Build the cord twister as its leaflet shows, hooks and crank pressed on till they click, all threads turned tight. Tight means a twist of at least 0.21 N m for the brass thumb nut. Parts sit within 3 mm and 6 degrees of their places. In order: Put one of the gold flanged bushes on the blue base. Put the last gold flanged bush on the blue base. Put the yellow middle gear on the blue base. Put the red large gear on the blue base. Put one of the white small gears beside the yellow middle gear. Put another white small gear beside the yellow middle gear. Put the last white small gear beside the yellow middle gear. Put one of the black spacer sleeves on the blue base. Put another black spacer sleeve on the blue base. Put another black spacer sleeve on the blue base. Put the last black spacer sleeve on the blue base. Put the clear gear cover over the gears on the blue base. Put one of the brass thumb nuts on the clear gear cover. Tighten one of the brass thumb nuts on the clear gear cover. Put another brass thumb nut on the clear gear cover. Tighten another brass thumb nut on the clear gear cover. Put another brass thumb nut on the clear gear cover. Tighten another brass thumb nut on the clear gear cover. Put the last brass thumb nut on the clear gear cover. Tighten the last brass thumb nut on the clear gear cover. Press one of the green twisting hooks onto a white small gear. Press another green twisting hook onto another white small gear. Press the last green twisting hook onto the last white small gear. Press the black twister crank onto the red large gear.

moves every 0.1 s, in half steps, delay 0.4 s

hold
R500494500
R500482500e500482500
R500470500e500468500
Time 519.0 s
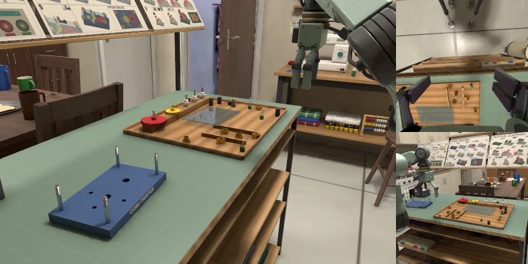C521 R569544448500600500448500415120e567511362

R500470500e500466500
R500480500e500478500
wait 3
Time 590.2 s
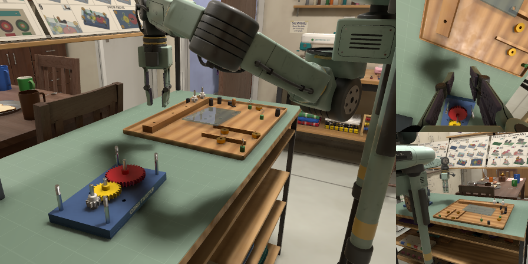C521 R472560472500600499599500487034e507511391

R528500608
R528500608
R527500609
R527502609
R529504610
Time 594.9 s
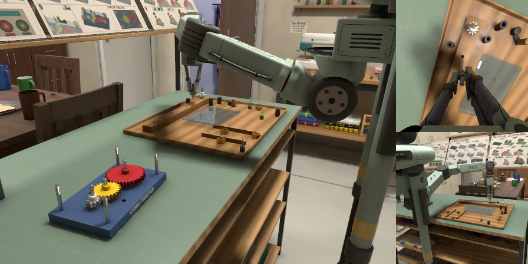C521 R493571551500600501599501485015e498517460

R480494391497504498500e490520399
R477496392e492530398
R474498389498504499500
R476498391498504499500
R474500389498504499500
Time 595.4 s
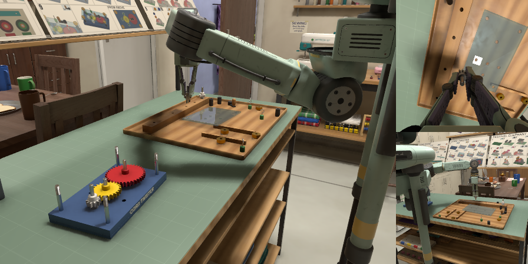C521 R489567522500600501598500482015e494515431

R473502391
R472502392498504499500e534502407
R472500392e540498412
R469498393498504499500
R466500393
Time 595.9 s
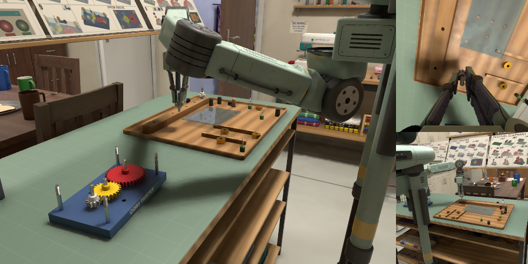C521 R481567490500600501598500479015e498519404

R465502395500504500500
R465500395
R462500398497504500500
R459500396497504500500
R458502394
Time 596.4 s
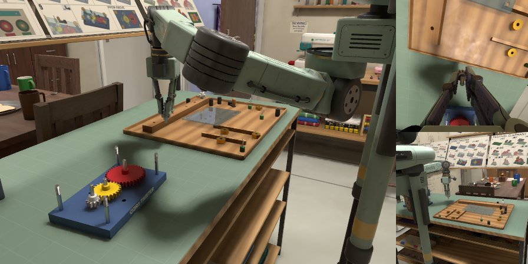C521 R472567461501600502597500475015e509522381

R459502396500502500500e543496460
R456504396500504500500
R455504397499504502500
R453506401497504500500e525496481
R451508399e521482489
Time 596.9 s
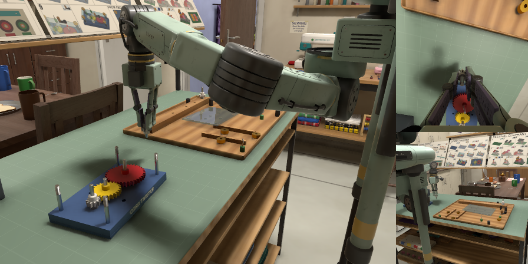C521 R463568436501600501596499473015e520525368

R450508401499502502500e515490491
R452510408500502503500
R455512415499502502500
R463518434499502502500
R474524455499502502500
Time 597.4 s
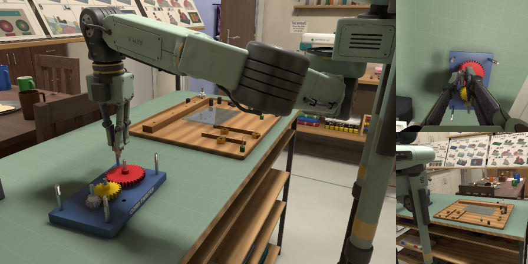C521 R450569409501600501595499470015e526524363

R487524477
R495520494
hold
hold
R500500500
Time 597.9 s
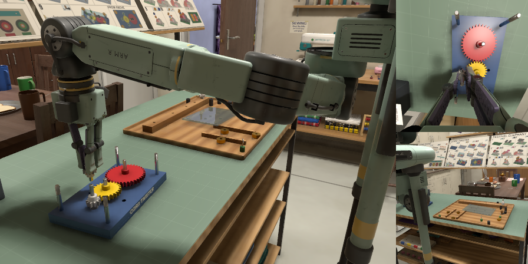C521 R442574393501600501595500468015e525528362

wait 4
R500502500
R500506500500498500500
R500510500500496500500
R500512500
R500512500500498500500
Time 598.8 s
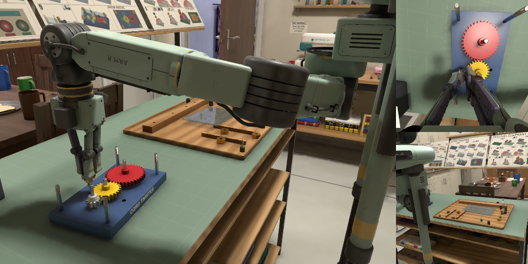C521 R442576393500600501595500468015e525529362

R500510500
R500510500
R500512500
R500512500
R500510500
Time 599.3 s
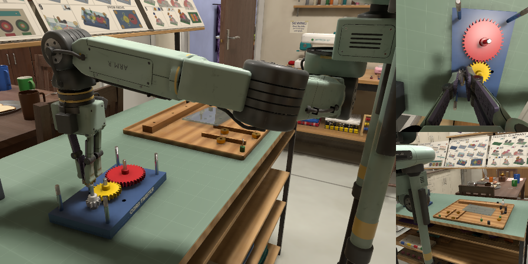C521 R442579393501600501595500470015e526530362

R500510500
R500510500
hold
R500502500
hold
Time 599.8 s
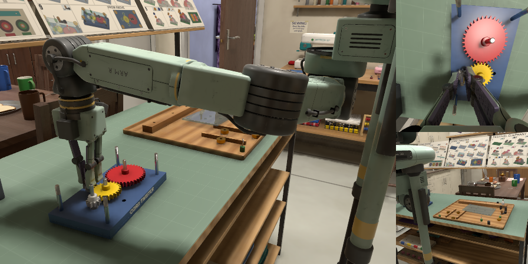C521 R442582393501600501595500470015e526531361

hold
R500500500500500500510
R500500500500500500509
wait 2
R502488501
R500464503
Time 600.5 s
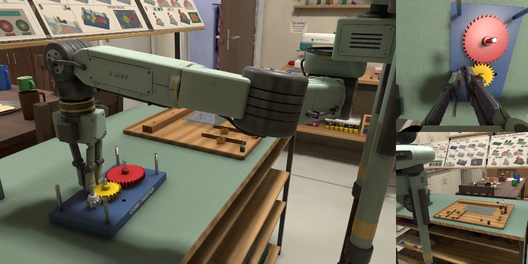C521 R442583393501600501595500470017e526532361

R504446518500500500510
R514446544
R524452571
R530460586
R531462597
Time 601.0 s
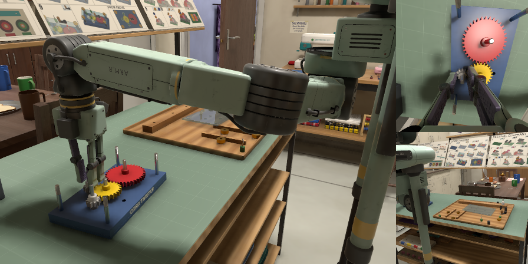C521 R442578394500600501596500470024e525528362

R532466600
R533470601
R535474602
R535478602
R533486601
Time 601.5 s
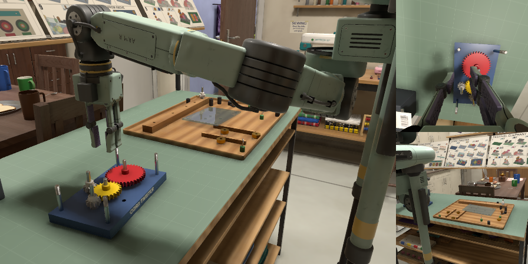C521 R449566415500600500595500470034e523521367

R532492603
R534494604
R533498601
R535500605
R535500605
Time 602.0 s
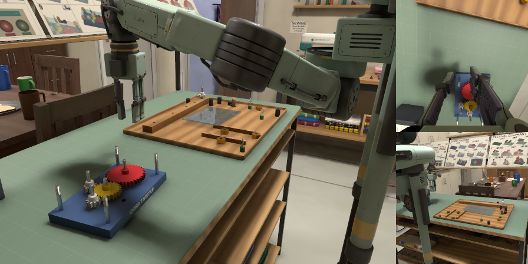C521 R458560442500600500596500470034e515516377

R535500605
R535500605
R534500604e465502572
R534498604500502500500e462514579
R535500605e465510584
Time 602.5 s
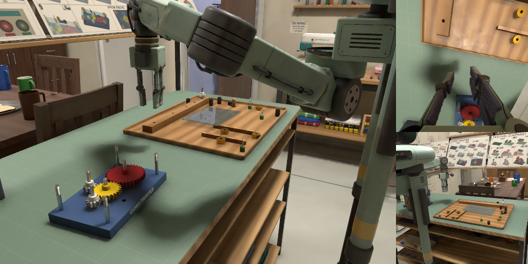C521 R467560470500600500596500470034e506512392

R533500601
R535500605
R534500604
R535500605
R534500604
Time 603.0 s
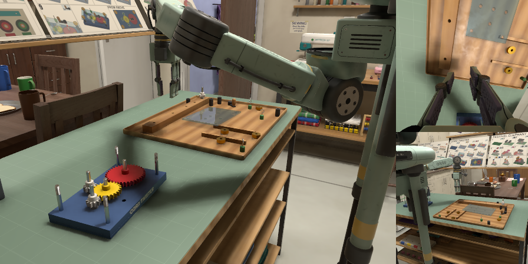C521 R476560498501600500595499470034e497512414

R535500605
R534502604
R533504601
R532506603
R534506604
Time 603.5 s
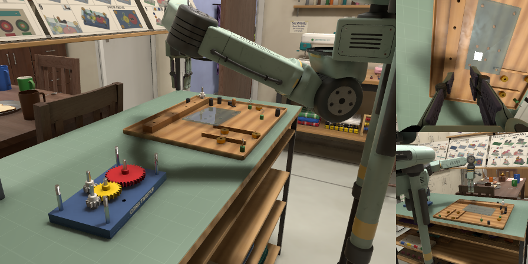C521 R486560526501600499595499470034e496512440

R535508602
R533508601
R530510602
R531510597
R526516581
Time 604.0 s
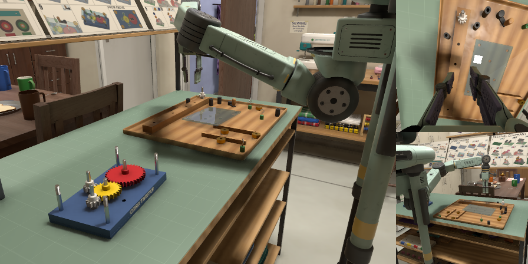C521 R495561554501600499595499470034e502514468

R516526555
R507530533
R501524516
R499514504
hold
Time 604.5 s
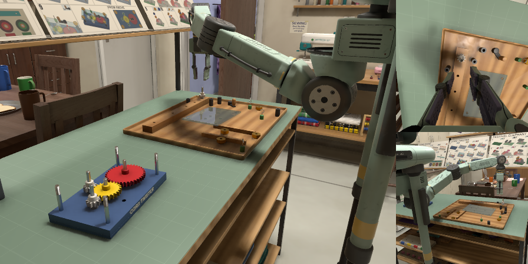C521 R503564578501600499595499470034e515519491

hold
hold
hold
hold
R500518500499500502492
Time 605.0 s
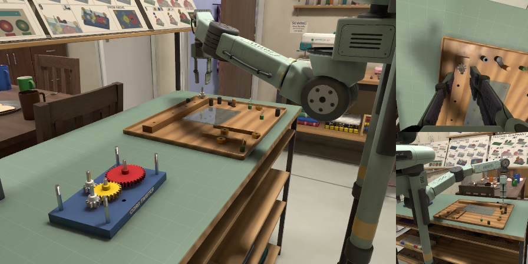C521 R504568581501600500595499470034e516521492

R500536500
R498544499
R498536499502500501500
R500530500
R500526500
R500520500
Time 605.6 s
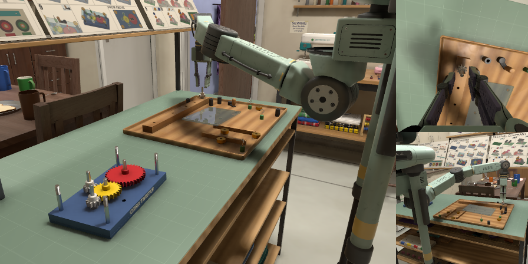C521 R504574581500600499595500470026e514524492

R500512500
R500506500
hold
R500500500500500500483
hold
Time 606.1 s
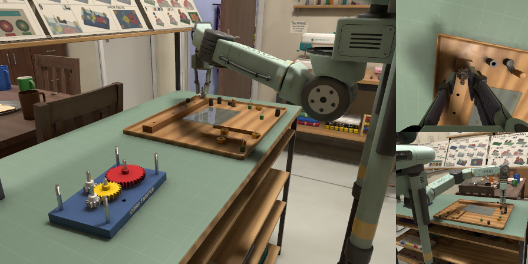C521 R504580581499600500595501470026e513526491

hold
hold
hold
hold
R500500500500500500494
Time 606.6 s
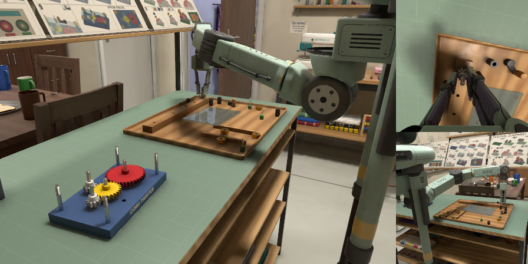C521 R504581581499600500595501470015e513526491

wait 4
R498476496
R497454488
R492450458500502500500
R485464428
R478474405500502500500
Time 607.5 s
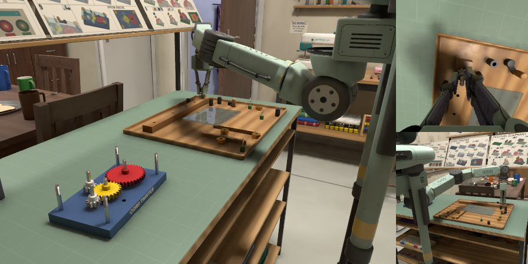C521 R504580581499600500595501470015e513526491

R478480397498502499500
R478484395498504499500
R476488396
R477490392497504498500
R476492391
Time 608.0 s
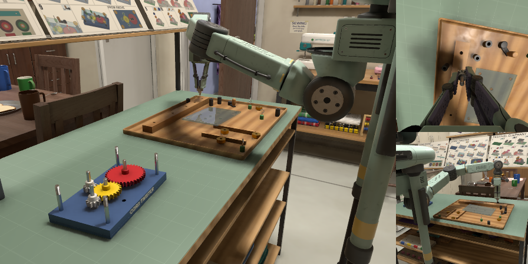C521 R500570564498600501595502468015e502518471

R477494392498502499500
R477496392498504499500
R476498391
R476500391498502499500
R476500393498504499500
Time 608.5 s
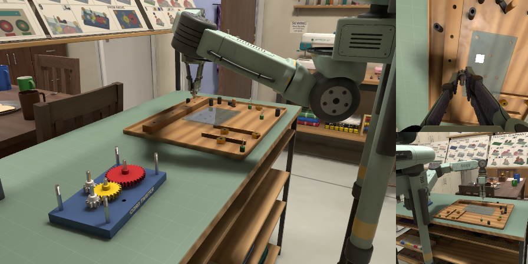C521 R493567534499600501594502465015e495514443

R476500396
R477502392498502499500
R476500393498504499500
R476500393
R478500395498502499500
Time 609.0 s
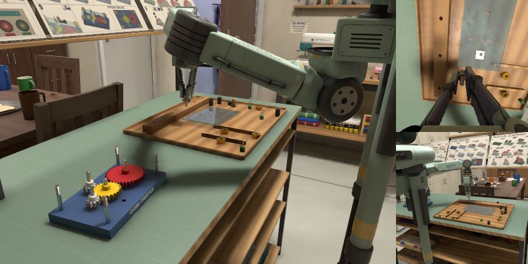C521 R488567508499600501593501462015e496514415

R478500395500504500500
R476500396
R476500393498502499500
R476500393498502499500
R476500393498504499500
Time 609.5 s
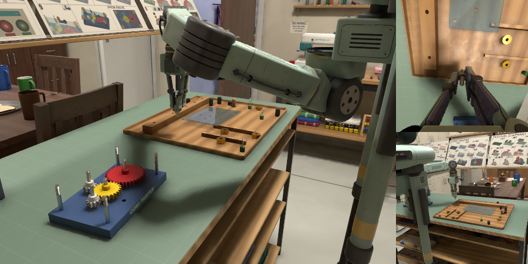C521 R481567479499600501592501460015e505518389

R476500396
R476502396497502500500
R478502395499504502500e556506450
R477502392e567480456
R478502395500502500500e558486464
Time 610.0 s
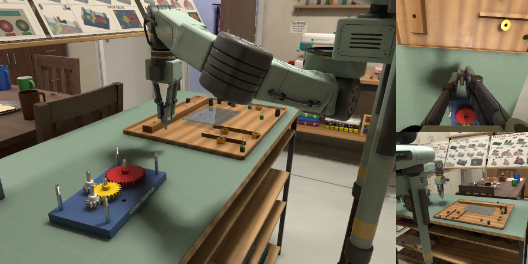C521 R475567451500600501590501457015e518524370

R476504393498502499500e548504467
R476508396498504499500e540516470
R476510393
R478510395499502502500
R480508401499502502500e537486485
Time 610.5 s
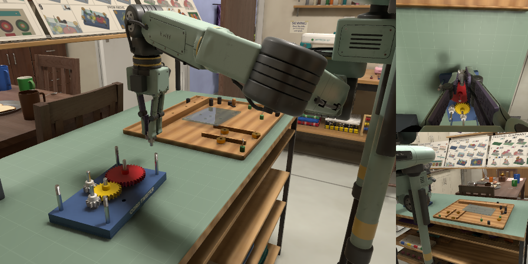C521 R469567422499600501589501455015e533524358

R480510411499504502500e533480490
R484516429
R489524451
R493522477
R497518490
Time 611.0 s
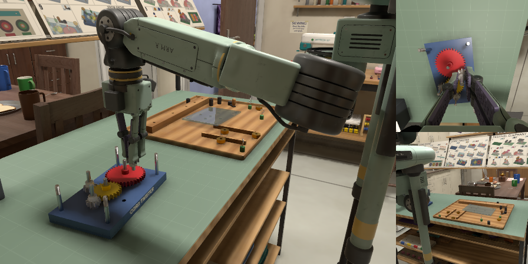C521 R463570395500600501588500453015e543524353

R500510500
hold
R500500500
hold
R500500500
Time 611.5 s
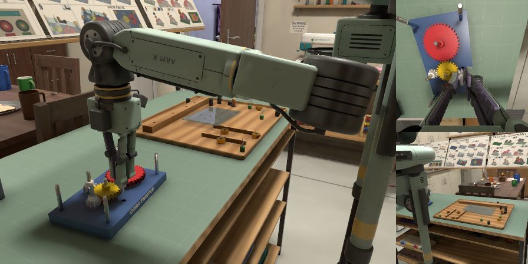C521 R461575386499600500588501452015e544527352

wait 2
R500502500
R502506501500498500500
R502510501500496500500
R503510500
R501510498502498501500
R500510500502498501500
